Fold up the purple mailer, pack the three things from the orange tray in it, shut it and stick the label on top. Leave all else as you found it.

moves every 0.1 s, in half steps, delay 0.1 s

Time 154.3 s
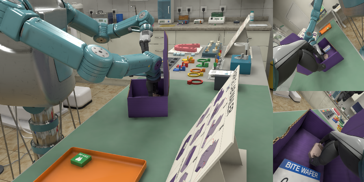C521 R512613526499600500523500597041t516509624i515585625m506545562e466550447 L505574560500598479499521598020t515478625i515428625m507456574e447551623

Rt500499500i500501500
R500502500t500498500i500501500
R502502499i500502500
Rt500494500i500506500m500499502
Rt500489500i501510500m500499506
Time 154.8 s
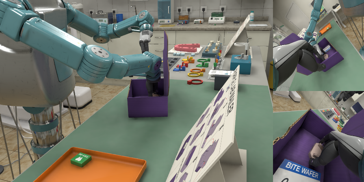C521 R512613526499600500523500597044t516507624i515588625m506545562e466550447 L505574560500598479499521598020t515478625i515428625m507456574e447551623

Rt500489500i501510500
Rt499491499i500502500m500500506
R500492500i500498500m500500506
R500456500t500505501i500493501m500499505
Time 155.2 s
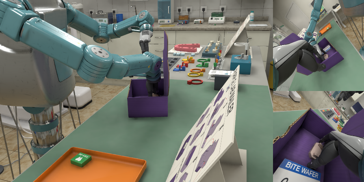C521 R512613526499600500523500597060t515496624i515598625m506544569e466551447 L505574560500598479499521598020t515478625i515428625m507456574e447551623

R500416500t501517502i501487502m500499500
R499396496500498500500t501523501i501482501m500500497
R494398487498494501500t500498500i500502500m500500502
R479422461498486501500t499489498i499511498
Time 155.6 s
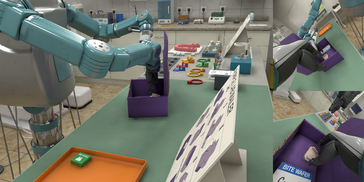C521 R512598526500600500523500597039t516509626i516584627m506543571e469545443 L505574560500598479499521598020t515478625i515428625m507456574e447551623

R465450434500478500500t499496499i499506499m500500503
R456478414501472502500t500500499i500501499e478488417
R451496407501470502500t500504500i500497500
R450504405500468503500t500504500i500497500
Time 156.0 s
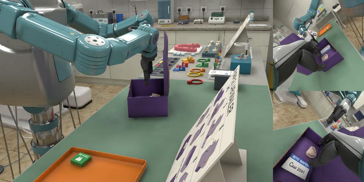C521 R506586513500600500509500600047t515504625i515590626m506543574e467540430 L505574560500598479499521598020t515478625i515428625m507456574e447551623

R450506405500468503500i500496500
R450504405501468502500t500499500i500501500
R450506405501468502500t500505500i500495500m500500499
R452506404498468501500t500501500i500499500m500501500
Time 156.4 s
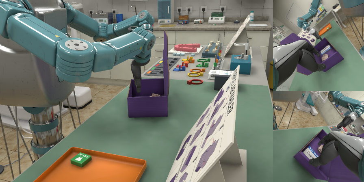C521 R495586493500600500486500599043t515507625i515587626m506543574e458540413 L505574560500598479499521598020t515478625i515428625m507456574e447551623

R450506405498468501500t500504500i500496500m500500499
R450504405500468503500t501512499i501489499m500500497e452480446
R450504405500468503500t500499500i500501500m500500501
R452504404498468501500
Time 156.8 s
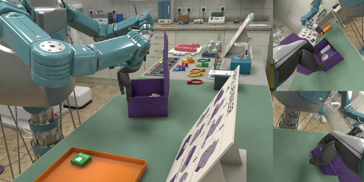C521 R485587473500600500463500593035t515513625i515581626m506544573e448537401 L505574560500598479499521598020t515478625i515428625m507456574e447551623

R452506404498468501500m500500502
R450506405501468502500
R449504404501468502500
R449504404498468501500
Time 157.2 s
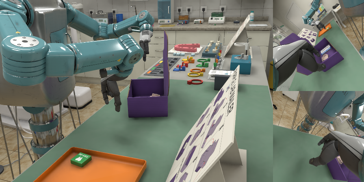C521 R474588452500600500443500582041t515509625i515586626m506544574e436533391 L505574560500598479499521598020t515478625i515428625m507456574e447551623

R452504404498468501500
R451504407500468503500
R451504407498468501500
R451512407498470501500
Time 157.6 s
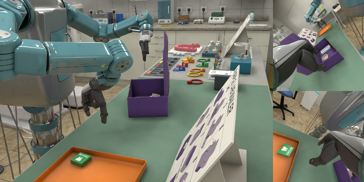C521 R463588432500600500425500566041t515509625i515586626m506544574e425527385 L505574560500598479499521598020t515478625i515428625m507456574e447551623

R455520412500472500500
R471532442500480500500
R487540475
R497530495498498501500
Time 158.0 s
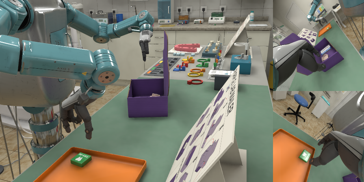C521 R454592415500600501414500550041t515509625i515586626m506544574e417522382 L505574560500598479499521598020t515478625i515428625m507456574e447551623

hold
hold
hold
R500526500500496500500
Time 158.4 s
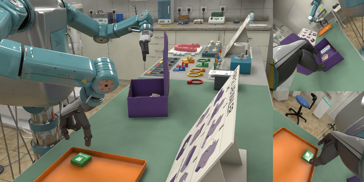C521 R454596414499600500413499550041t515509625i515586626m506544574e417524382 L505574560500598479499521598020t515478625i515428625m507456574e447551623

R500552500500494500500
R498562501500496500500
R497558500e515516507
R499546498
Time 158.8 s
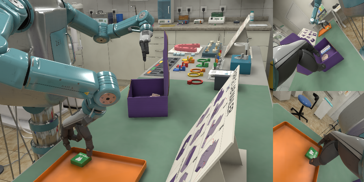C521 R454606414499600500412499547041t515509625i515586626m506544574e419528383 L505574560500598479499521598020t515478625i515428625m507456574e447551623

R500532500t500502500i500499500
R500516500t500504500i500497500
R499504498
Rt500504500i500496500
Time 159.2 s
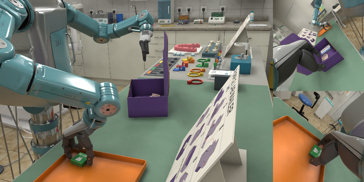C521 R454612414499600500412499547038t515510625i515584626m506544574e421530384 L505574560500598479499521598020t515478625i515428625m507456574e447551623

R501502502i500496500
R501502502t500503500i500496500
Rt500503500i500496500
Rt500503500i500495500
Rt500504500i500495500
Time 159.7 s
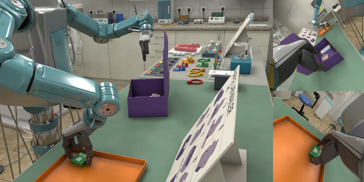C521 R454612414499600500412500547033t515513625i515580626m506544574e421530384 L505574560500598479499521598020t515478625i515428625m507456574e447551623

Rt500504500i500495500
Rt500504500i500494500
Rt500504500i500493500
R500500500t500505500i500493500
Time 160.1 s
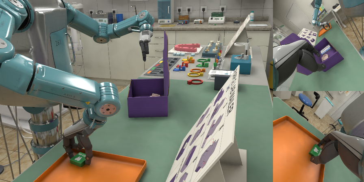C521 R454612414499600500412499547028t515516625i515576626m506544574e421530384 L505574560500598479499521598020t515478625i515428625m507456574e447551623

R500490500t500503499i500494499
R502476499t501511498i502488497m500500498
R500448500t501519496i502482495m500500497
R500428500t501521496i502481495m500500497
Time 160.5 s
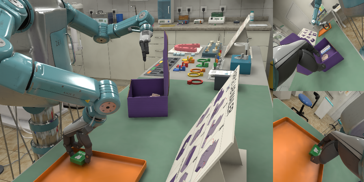C521 R454610414499600500412500547026t515517624i515573626m506544574e421529384 L505574560500598479499521598020t515478625i515428625m507456574e447551623

R500448500t501522495i502480495m500500497
Rm500500497
Rm500500497
Rt502520496m500500497
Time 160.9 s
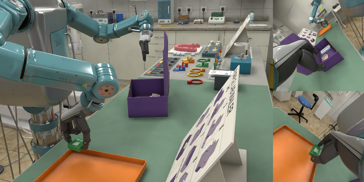C521 R454600414500600500412500547025t515518624i515572625m506544570e418525382 L505574560500598479499521598020t515478625i515428625m507456574e447551623

R501494502
R504458509t502521496m500500497
R509426520500504500500
R519436551500516500500m500500497
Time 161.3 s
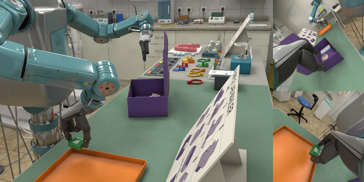C521 R454596415499600500412500547025t515518624i515572625m506544566e418524382 L505574560500598479499521598020t515478625i515428625m507456574e447551623

R529466580500524500500
R537486597501528502500
R539494600501530502500m500501499
R539496600500530500500
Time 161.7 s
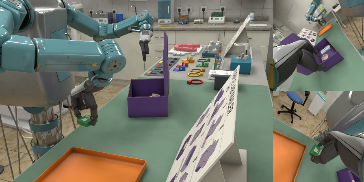C521 R460587430499600499420500560025t515518624i515572625m506544563e423525384 L505574560500598479499521598020t515478625i515428625m507456574e447551623

R536496599500528500500e553522526
R536496599502528499500
R539496600502530499500
R539496600502530499500
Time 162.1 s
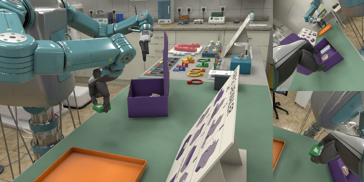C521 R468586451499600499434500575025t515518624i515572625m506545563e435531390 L505574560500598479499521598020t515478625i515428625m507456574e447551623

R538496598502530499500
R538496598502530499500
R538496598500530500500
R538498598499528498500
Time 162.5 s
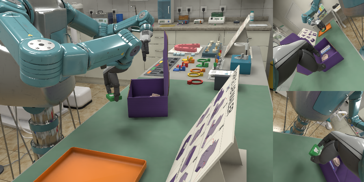C521 R476585473499600500453500588025t515518624i515572625m506545563e446537399 L505574560500598479499521598020t515478625i515428625m507456574e447551623

R539498600500528497500e549510556
R539496600502530499500e547506560
R538496598502530499500e545506564
R538498598500530497500
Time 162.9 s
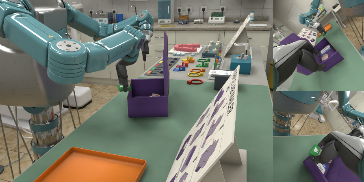C521 R484584494498600499472500596025t515518624i515572625m506545563e457539412 L505574560500598479499521598020t515478625i515428625m507456574e447551623

R539498597500530497500
R539500597500530500500
R537508594500528500500
R528540574500522497500
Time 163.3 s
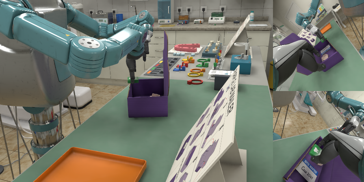C521 R492584515498600500494500600025t515518624i515572625m506545563e466541428 L505574560500598479499521598020t515478625i515428625m507456574e447551623

R519574548500514497500
R509598520500508497500
R503602505
R500588497e484532509
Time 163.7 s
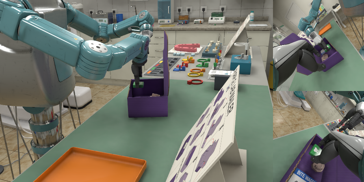C521 R496597527498600500506500600025t515518624i515572625m506545563e467547439 L505574560500598479499521598020t515478625i515428625m507456574e447551623

R500564497
R500542497
R499526498t500516497i502485497
R499512498t500505499i501495499
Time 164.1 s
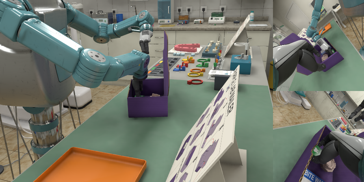C521 R496611527499600500506500600025t515518624i515572625m506545563e464552441 L505574560500598479499521598020t515478625i515428625m507456574e447551623

R499504498t500499500i500501500
Rt500499500i500501500
R500502500t500499500i500502500
Rt500498500i500503500
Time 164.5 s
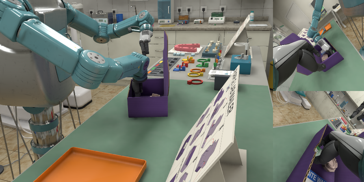C521 R496612527499600500506500600028t515516624i514574625m506545563e463553441 L505574560500598479499521598020t515478625i515428625m507456574e447551623

Rt500495500i500507500m500500502
R502502499t500490500i500513500m500499506
Rt501490500i501513500
Rt501492500i501510500m500500506
R500494500t501498500i501506500m500500506 L502498499
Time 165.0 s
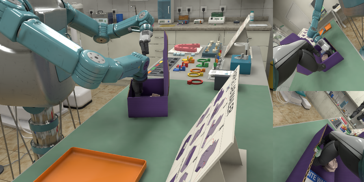C521 R496613527499600500506500600041t515508624i515585625m506544568e463553441 L505574560500598479499521598020t515478625i515428625m507456574e447551623

R500460500t500503500i500501500m500500505 L504492499498508497500
R503420500t500509500i500492500m500500502 L509486499494514492500
R500402500t500516499i500483499m500500498 L510482497495516489500
R500400500t499500500i500497500m500500501 L509480499495518489500
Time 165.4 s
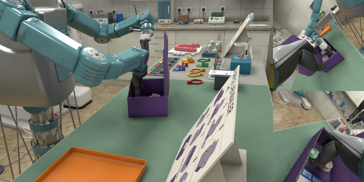C521 R496604527500600500506500600042t515509624i515587625m506544573e465550439 L506573560501597477505523597020t515478625i515428625m507456574e448550622

R503402490502496499500t500495500 L510482497495518489500
R507406478503492498500t499500500i500497500 L510482497495518489500
R513420456508486494500t500509500 L510482497495518489500
R520438435513478491500t500502500i500497500e490474441 L510480497493518490500
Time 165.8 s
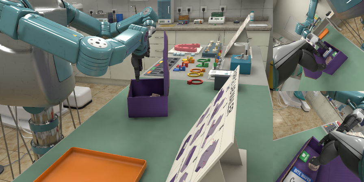C521 R497583525501600501503499600036t515511624i515581625m506544574e468541435 L508569560506596473519526595020t515478625i515428625m507456574e451549620

R522454421516474488500t500506500i500495500m500500499 L510480497493518490500
R524462417518474487500t500501500i500498500m500499500 L510482497495516489500
R524468417516474488500t500504500i500495500m500500501 L510482497495516489500
R524468417515472487500i500498500m500500501 L512482499495518489500
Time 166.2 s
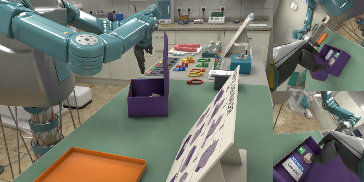C521 R502572509508599514485488598025t515519624i515574625m506543574e465538422 L511564559510594467534528590020t515478625i515428625m507456574e455547617

R525466418515472487500t501510498i501490498m500500498 L514482500495518489500
R527466417515474487500t500501500i500499500m500500499 L515482497495518489500
R526468415516474488500t500507499i500493499m500500498 L519480496496516491500
R528468419516474488500t499497501i499504501m500500501 L524482495494516492500
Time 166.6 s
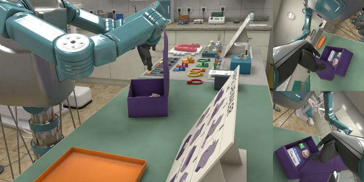C521 R507564492514595528465479591016t516525624i516568624m506543573e460537414 L514560558513591462548528583020t515478625i515428625m507456574e459545614

R542470428515474487500 L537484496494514492500
R558472440512478489500 L545486495497510492500
R560482467505488494500t500499500 L543492494499506496500
R551492493500496497500 L532496497
